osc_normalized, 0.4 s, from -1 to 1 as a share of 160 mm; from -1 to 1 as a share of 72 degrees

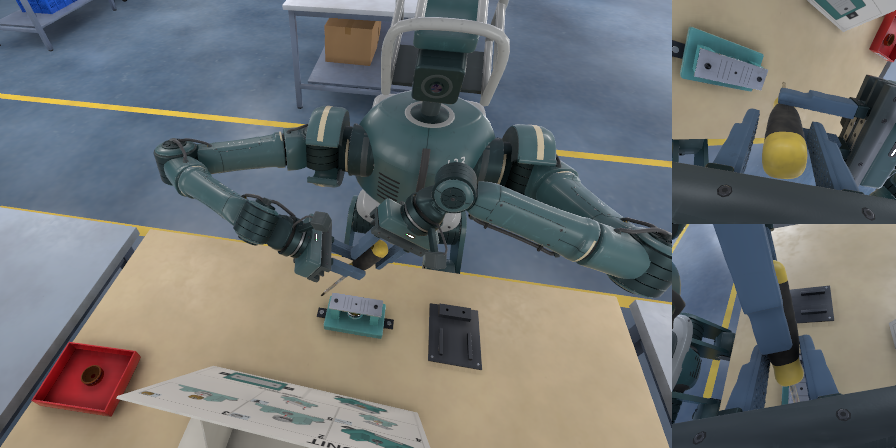R 328 -102 203, -14 81 -57, 98 18 0, 29. L 324 -81 229, 10 -56 -82, 14 -81 57, 46. Base. Camera 758 -59 790, -66 -13 -74, -18 98 -1

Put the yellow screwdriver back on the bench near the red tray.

[0.000, 0.000, 0.000, 0.000, 0.000, 0.000, 0.99, -0.039, 0.305, 0.328, 0.023, 0.003, 0.001, -0.45, 0.000, 0.000, 0.000]
